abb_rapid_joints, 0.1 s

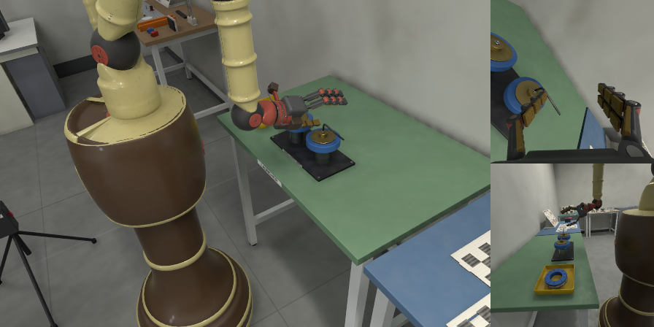R joints 39 31 29 119 123 70 -58, 579 -157 229, 89 30 -33, 44 -40 81, 108. Torso joints 387. Base. Camera 220 -1014 782, 9 78 -62, 97 -20 -11
MoveAbsJ [38.7,30.9,29.2,118.6,122.5,70.0,-57.7], vmax, fine, tool0;
g_MoveTo 108.5;
Set_torso [387.5];
Set_base [0.0,0.0,0.0];

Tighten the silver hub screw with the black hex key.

MoveAbsJ [36.9,26.5,28.8,118.2,120.6,58.7,-76.1], vmax, fine, tool0;
Set_torso [389.8];
